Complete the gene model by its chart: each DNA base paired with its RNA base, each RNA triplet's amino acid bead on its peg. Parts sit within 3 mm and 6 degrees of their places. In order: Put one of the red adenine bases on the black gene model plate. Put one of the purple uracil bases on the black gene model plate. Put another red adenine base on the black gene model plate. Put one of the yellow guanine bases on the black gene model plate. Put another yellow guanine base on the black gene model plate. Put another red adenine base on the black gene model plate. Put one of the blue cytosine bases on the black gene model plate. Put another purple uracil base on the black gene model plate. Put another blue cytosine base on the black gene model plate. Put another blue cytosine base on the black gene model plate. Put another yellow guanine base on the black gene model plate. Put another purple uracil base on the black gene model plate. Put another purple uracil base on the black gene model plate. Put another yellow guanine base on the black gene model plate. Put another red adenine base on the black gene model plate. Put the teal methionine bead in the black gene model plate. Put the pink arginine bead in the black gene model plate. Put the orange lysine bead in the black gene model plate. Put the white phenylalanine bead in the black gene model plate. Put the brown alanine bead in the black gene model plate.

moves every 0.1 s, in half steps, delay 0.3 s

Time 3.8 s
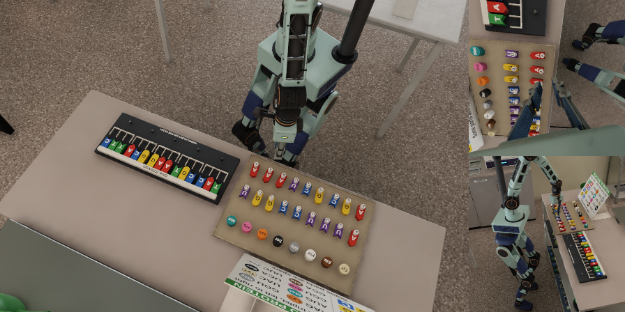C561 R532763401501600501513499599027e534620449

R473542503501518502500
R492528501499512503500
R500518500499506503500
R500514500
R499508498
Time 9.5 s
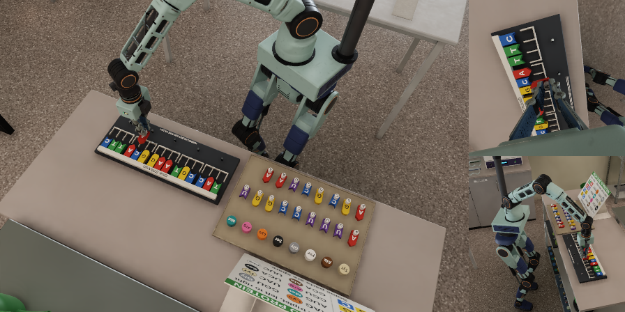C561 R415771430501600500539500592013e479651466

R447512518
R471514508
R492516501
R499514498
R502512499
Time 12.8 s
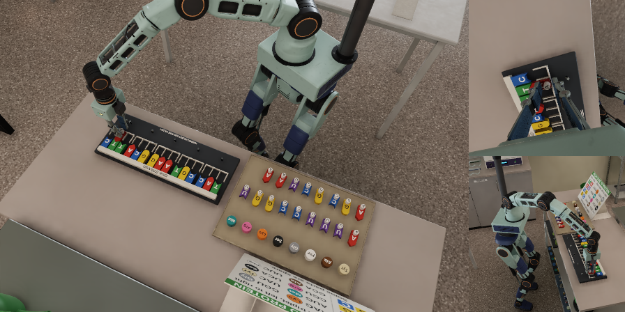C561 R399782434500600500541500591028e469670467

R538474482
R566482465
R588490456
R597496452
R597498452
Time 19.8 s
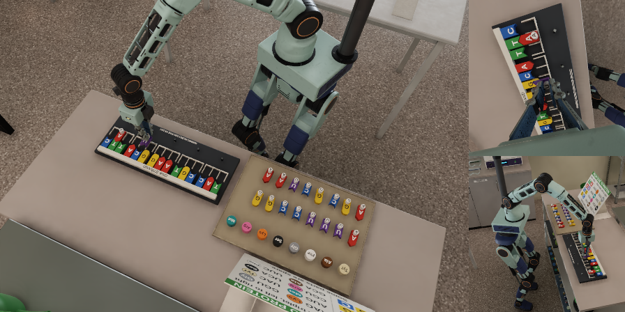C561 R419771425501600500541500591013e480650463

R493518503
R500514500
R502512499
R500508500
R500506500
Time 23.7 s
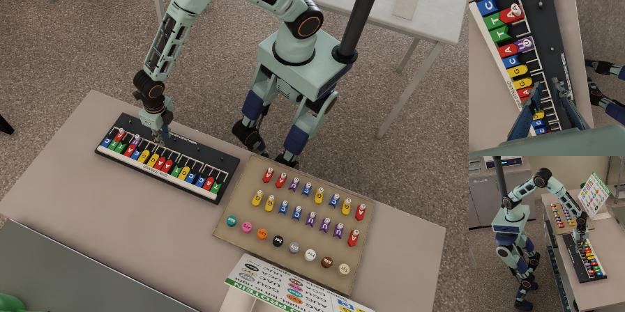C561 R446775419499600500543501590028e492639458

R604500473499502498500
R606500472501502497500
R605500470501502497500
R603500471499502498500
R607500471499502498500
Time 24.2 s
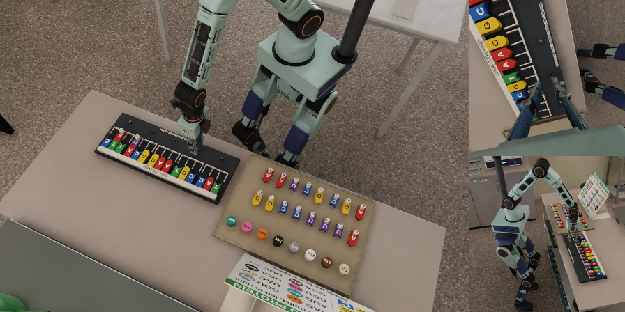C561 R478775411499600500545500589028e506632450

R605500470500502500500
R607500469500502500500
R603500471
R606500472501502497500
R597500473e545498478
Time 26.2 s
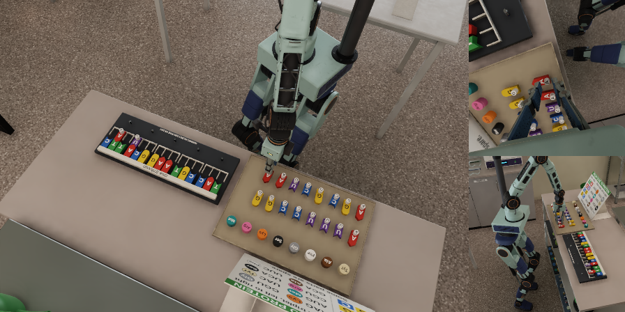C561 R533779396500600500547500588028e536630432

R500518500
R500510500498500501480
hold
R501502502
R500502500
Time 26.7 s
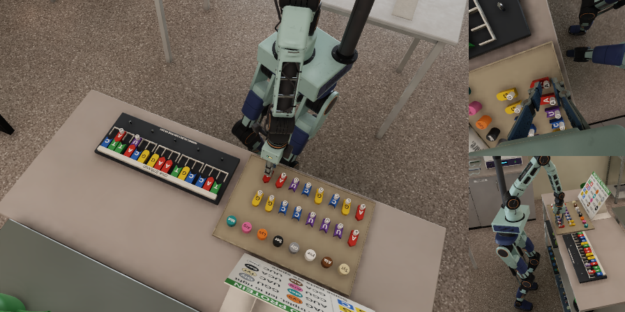C561 R533785397500600500547500588026e535633428

hold
hold
R500488500
R498472501
R490452502
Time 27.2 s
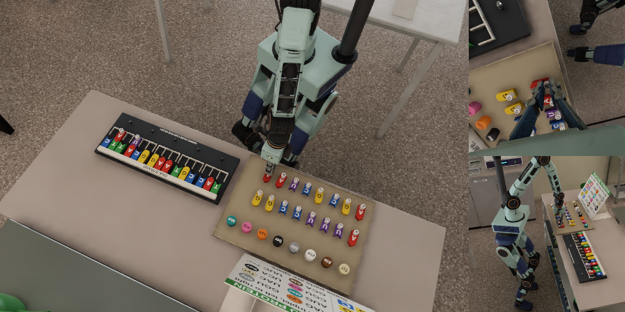C561 R533785397500600500547500588013e536633428

R480442504
R455448513
R433464520
R413480526502498499500
R401492527e444500531
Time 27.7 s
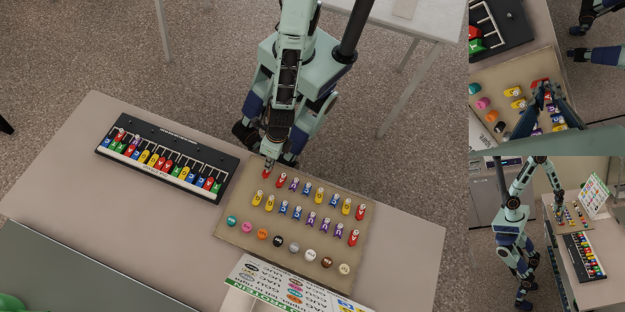C561 R528773398500600499547501588013e534625439

R397498529
R395500530
R400500530
R400500530501498502500
R397500529
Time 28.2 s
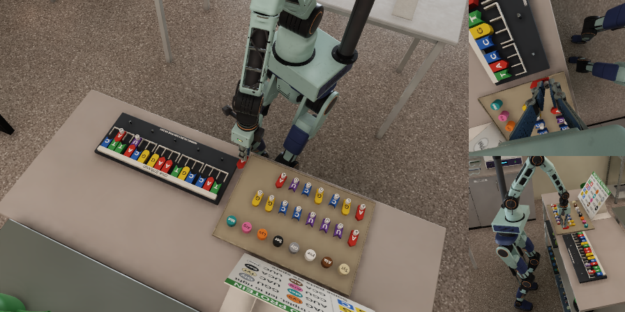C561 R502771405501600500546500589013e520626447

R397500529
R397500529500498500500
R397502529
R398502531499498503500e448524527
R400500530499498503500
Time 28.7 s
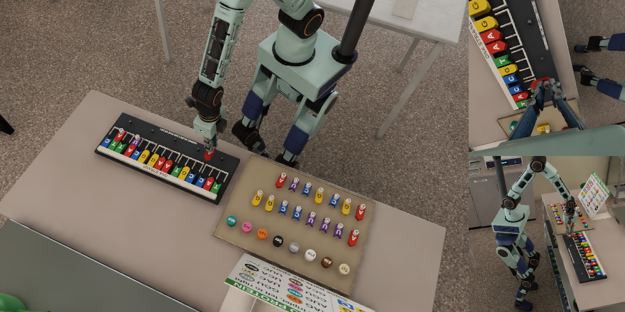C561 R477770412501600500545499589013e506630453

R397498529
R397500529
R399502528501498502500
R399500528
R395500530
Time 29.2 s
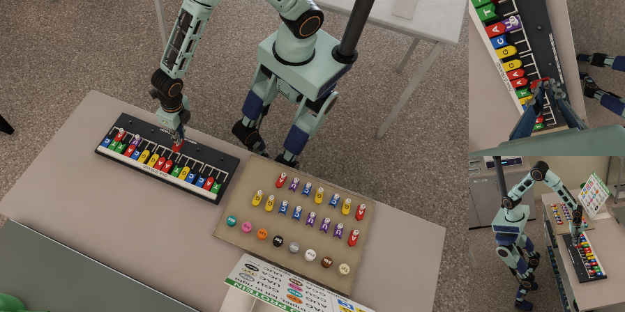C561 R446771420501600500543500590013e493638460

R396500532
R402504529498498501500
R407506527
R424514522
R451518512501500502500
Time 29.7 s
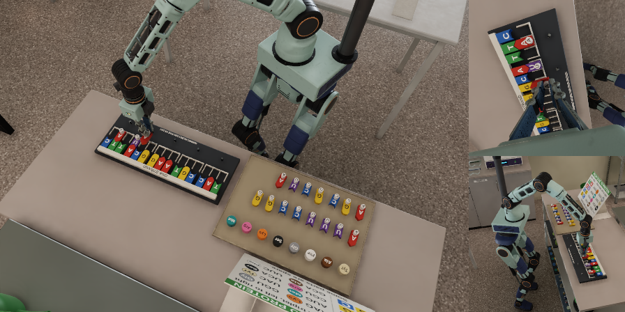C561 R421771428501600500542500591013e480650464

R476518506
R492518501
R500516500
R500512500
R500508500e497504508
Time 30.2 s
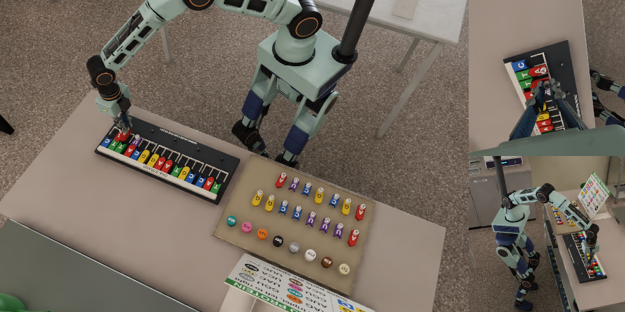C561 R406775431500600500542500591013e474661464

hold
hold
R502500499
hold
hold
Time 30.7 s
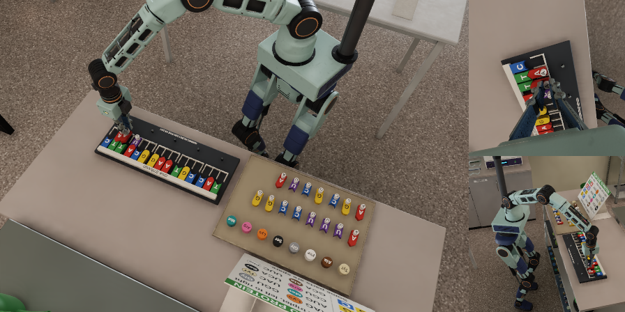C561 R406777431500600500542500591013e473662465

R500504500500498500500
R502508499
R502510499
R500510500
R499510498
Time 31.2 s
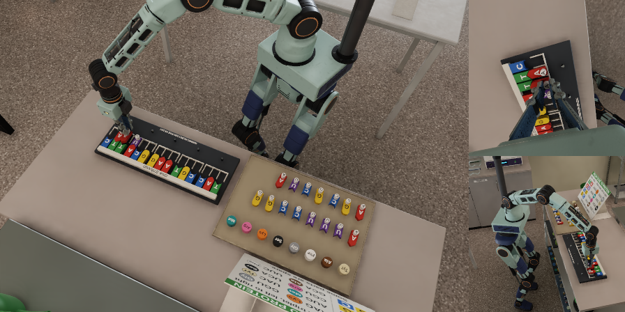C561 R406778431500600500541500591013e473662465

R498510496
R499510498
R500510500
R500510500
R500508500
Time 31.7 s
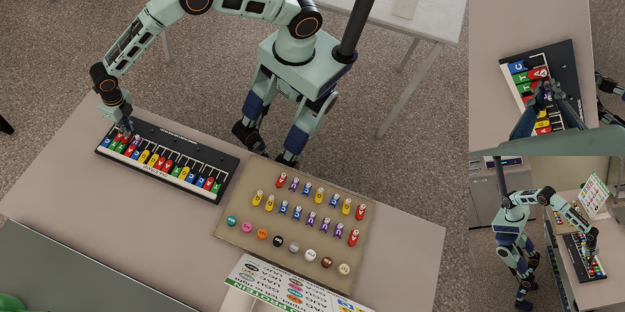C561 R406781431500600500541500591013e472664464

hold
R500504500
hold
hold
R500504500500500500514
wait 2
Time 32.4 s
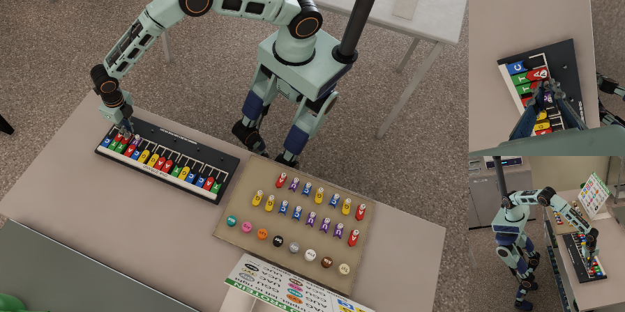C561 R406782431500600500541500591014e472665464

hold
R500492500
R500480500
R509472496
R523470488
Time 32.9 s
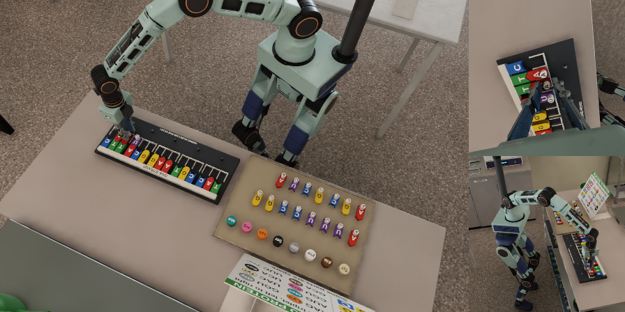C561 R406782431500600500541500591028e472664464

R548478475
R571486463
R588492456500502500500
R593496453
R593500453
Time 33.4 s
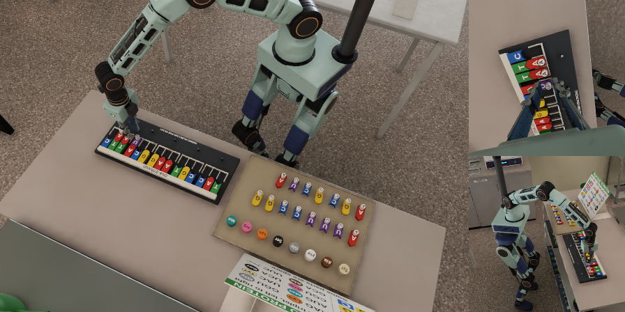C561 R416776426500600500541500591028e478655462

R597500452
R597500452499502498500e539468475
R595500453e539474475
R594500455502502499500e539476470
R597500452502502499500
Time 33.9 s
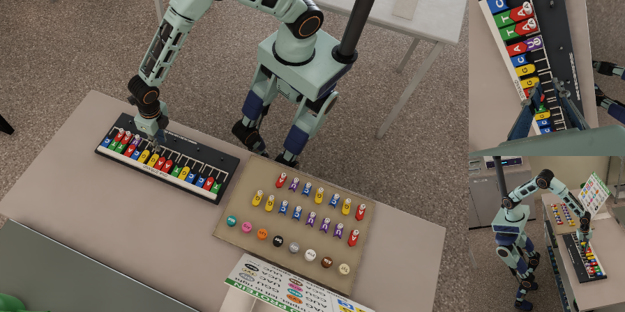C561 R442775413499600500542501591028e490643454

R595500453499502498500
R595500453499502498500
R595498453
R595500453500502500500
R595500453
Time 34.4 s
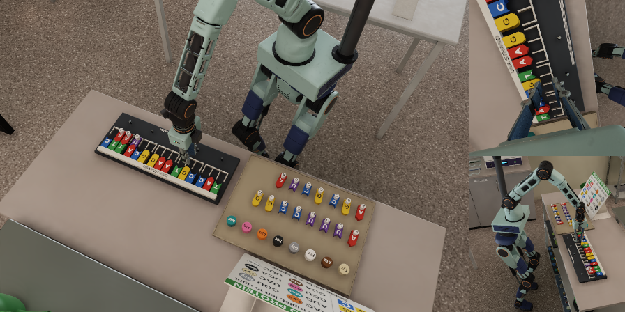C561 R469775401500600500544500590028e502637445

R597500452499502498500
R595500453
R597500452
R597500452500502500500e546502470
R595500453
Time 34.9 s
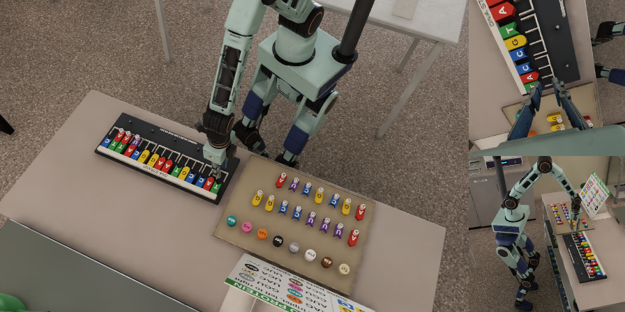C561 R495775389500600500546500589028e516634436

R586500457
R577502461
R554506473
R529514486
R510518493
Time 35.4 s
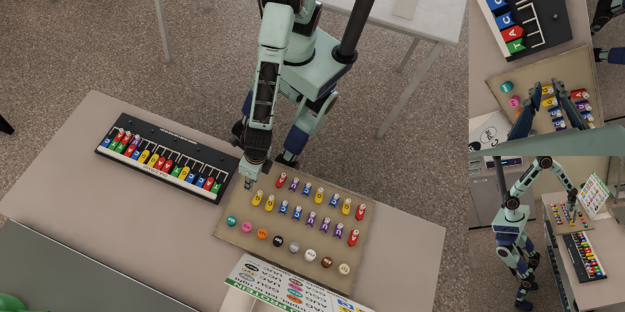C561 R519775377499600500546500589028e529635428

R501516497
R500510500
hold
hold
hold
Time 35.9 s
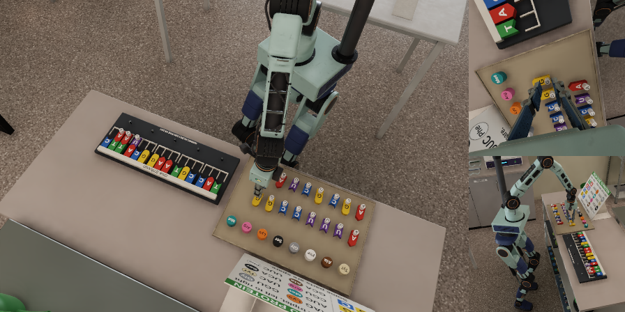C561 R523779375500600500546500589028e530637425

R501508502
R501518502
R501524502
R500524500
R500518500
R500510500500500500480
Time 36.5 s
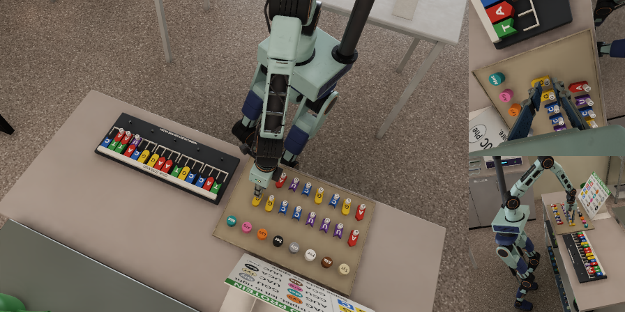C561 R524782375500600500546500589028e530639423

R500504500
hold
hold
hold
hold
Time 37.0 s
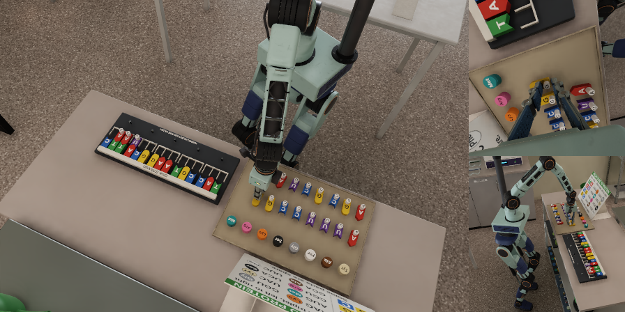C561 R524785375500600500546500589016e530641422

hold
R500486500
R498470501
R491452504
R482444510
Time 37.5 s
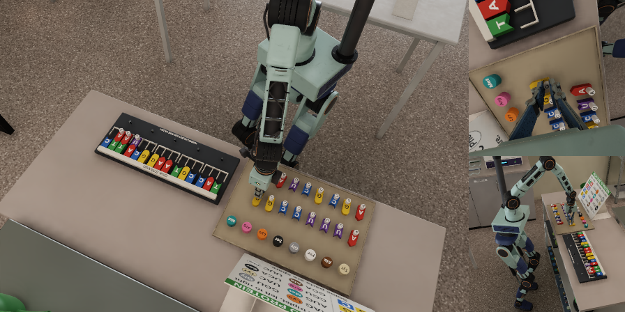C561 R524784375500600500546500589013e530640422

R459450520
R435464532
R417482540e451488538
R407492547502498499500
R405498547
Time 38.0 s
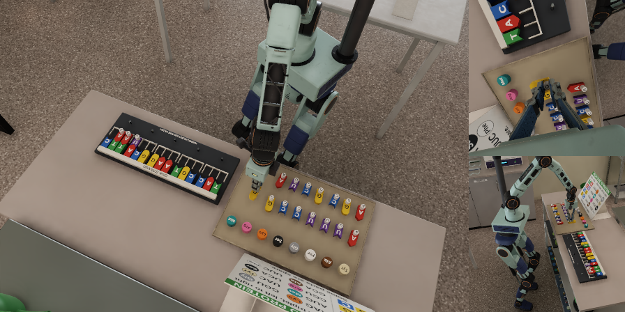C561 R517772378500600499546501589013e527632432

R405500547
R405500547
R403500548
R405500547501498502500
R405500547
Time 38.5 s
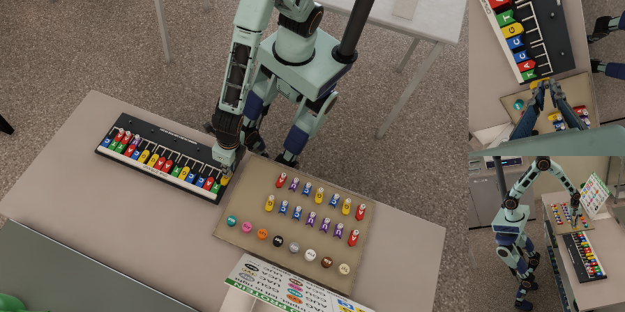C561 R492771390500600500545500589013e513632441

R405500547500498500500
R405500547
R405500547e452520536
R405500547
R405500547499498503500
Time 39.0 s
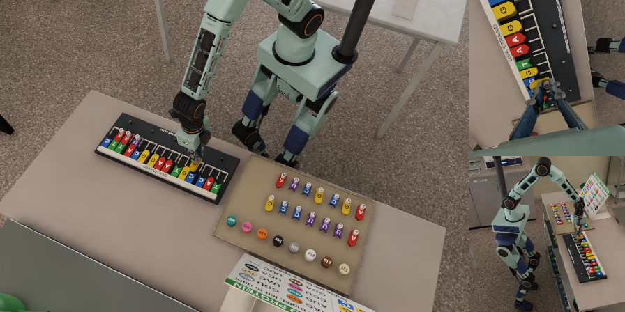C561 R463771404501600500544500590013e501636449

R405500547
R403500548501498502500
R404500545
R406502545
R407502547
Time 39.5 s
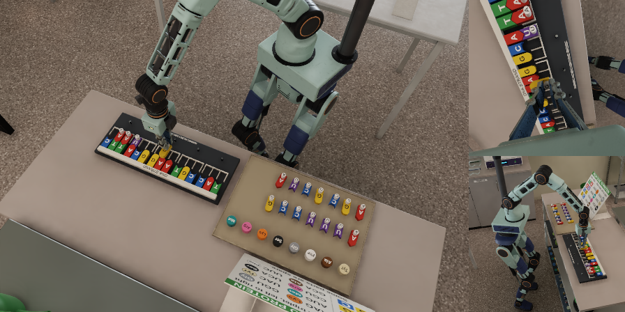C561 R436771417500600500543500590013e489643457

R405500547500498500500
R405500547
R405504547
R412506542e462564523
R430512534499498503500
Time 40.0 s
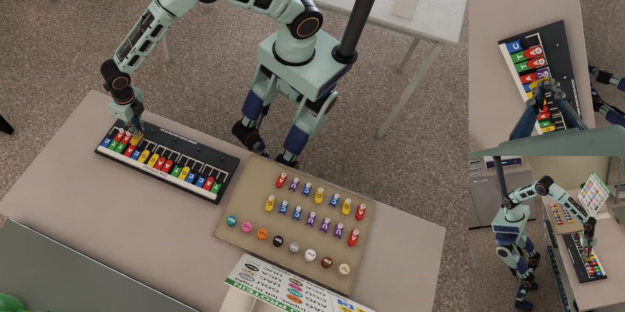C561 R410771429501600500542499591013e477656463

R452518525
R476520510
R492518501
R500514500
R500512500
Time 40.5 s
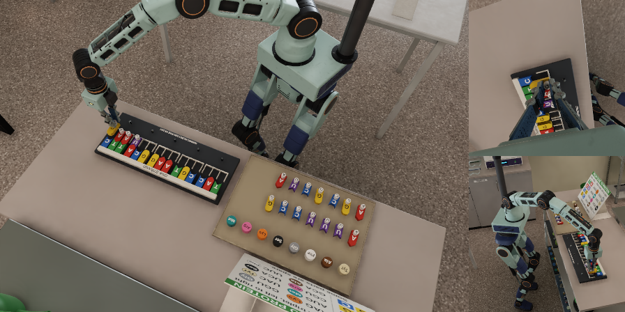C561 R393774437501600500541500591013e469671467

R500508500
hold
R500500500
hold
hold
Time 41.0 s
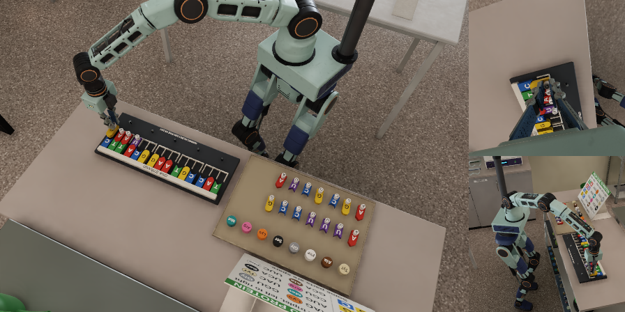C561 R393777437500600500541500591013e468672466

R500504500
R500508500500502500500
R500512500
R500512500
R499510498
R498510496
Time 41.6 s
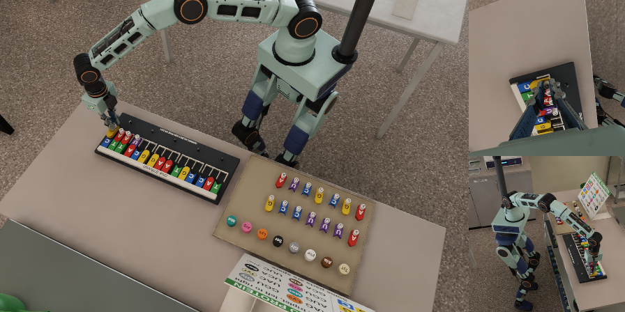C561 R393779437500600500542500591013e468673466

R499510498
R500510500
R500510500
R500508500
R500506500
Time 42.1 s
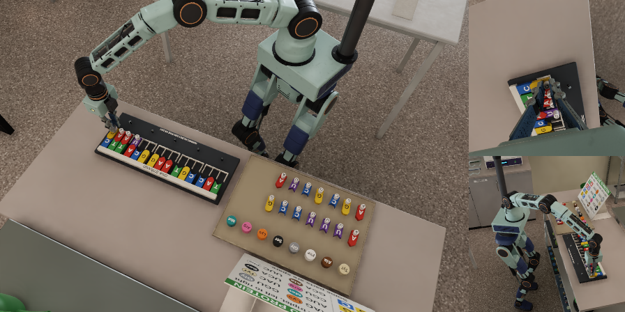C561 R393781437500600500542500591013e468675466

hold
hold
R500506500500500500514
hold
hold
hold
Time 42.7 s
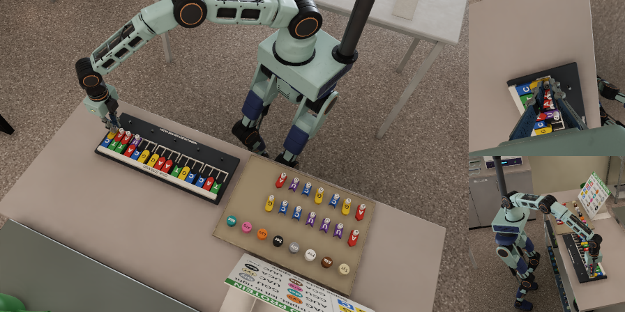C561 R393783437500600500542500591022e468676466

R500492500
R500480500
R509470496
R525468487
R548474475
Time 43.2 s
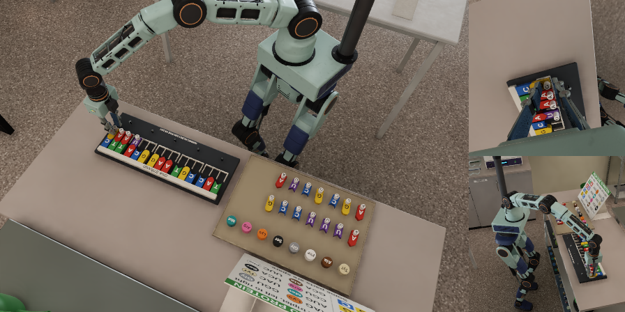C561 R393781437500600500542500591028e468675466

R574484464
R590492455500498500500
R595496453
R595498453501498497500e536450482
R595500453
